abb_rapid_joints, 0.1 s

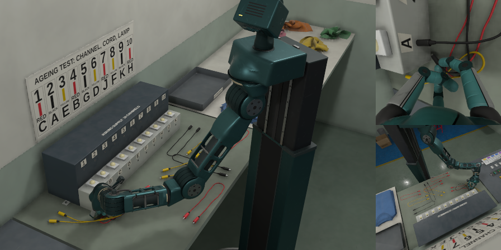R joints 6 30 69 -69 -91 -98, 529 -218 806, -3 -48 -88, 6 87 -48, 16, tips 0 29 104, 9 5 150, -9 5 150. Torso joints 617. Base. Camera 974 1042 2009, -46 -71 -53, -85 53 3
MoveAbsJ [5.6,29.6,68.6,-68.8,-91.4,-98.3], vmax, fine, tool0;
g_MoveTo 15.9;
Set_thumb [0.0,28.8,104.4];
Set_index [8.5,4.9,149.8];
Set_middle [-8.8,5.1,149.9];
Set_torso [617.2];
Set_base [0.0,0.0,0.0];

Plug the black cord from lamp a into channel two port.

MoveAbsJ [3.9,27.7,72.3,-69.1,-93.6,-99.5], vmax, fine, tool0;
g_MoveTo 13.6;
Set_thumb [0.0,28.6,104.5];
Set_index [-7.2,-3.9,139.0];
Set_middle [7.0,-3.8,139.1];
Set_base [-0.1,0.0,0.0];
